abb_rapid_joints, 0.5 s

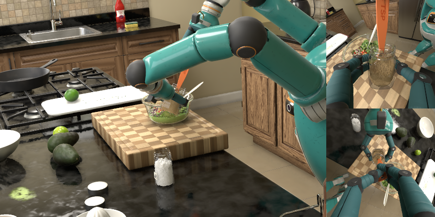R joints 154 28 -78 81 107 -76 98, 432 195 267, 38 33 -86, 93 -17 34, 0, tips 0 -2 143, 12 0 144, -12 4 146. L joints -5 138 11 91 16 73 145, 471 238 161, -2 -84 -54, -94 20 -27, 46, tips 0 35 145, 12 -29 146, -12 -28 146. Torso joints 399. Camera -106 1622 599, 39 -87 -30, -92 -38 -8
T_ROB_R: MoveAbsJ [154.2,28.1,-77.7,81.3,106.6,-76.4,97.8], vmax, fine, tool0;
T_ROB_R: g_MoveTo 0.0;
T_ROB_R: Set_thumb [0.0,-1.5,142.5];
T_ROB_R: Set_index [11.5,-0.1,143.9];
T_ROB_R: Set_middle [-11.5,4.0,145.5];
T_ROB_L: MoveAbsJ [-5.2,138.4,11.0,91.1,16.3,72.7,144.6], vmax, fine, tool0;
T_ROB_L: g_MoveTo 46.1;
T_ROB_L: Set_thumb [0.0,34.7,144.7];
T_ROB_L: Set_index [11.5,-28.6,146.2];
T_ROB_L: Set_middle [-11.5,-28.5,146.3];
Set_torso [398.8];

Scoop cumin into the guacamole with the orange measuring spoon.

T_ROB_R: MoveAbsJ [154.2,27.8,-77.9,79.1,109.1,-77.3,111.4], vmax, fine, tool0;
T_ROB_R: Set_thumb [0.0,22.8,125.3];
T_ROB_R: Set_index [11.5,-18.3,132.7];
T_ROB_R: Set_middle [-11.5,-19.8,131.9];
T_ROB_L: g_MoveTo 31.6;
T_ROB_L: Set_thumb [0.0,0.2,131.9];
T_ROB_L: Set_index [11.5,0.4,136.2];
T_ROB_L: Set_middle [-11.5,0.6,136.3];
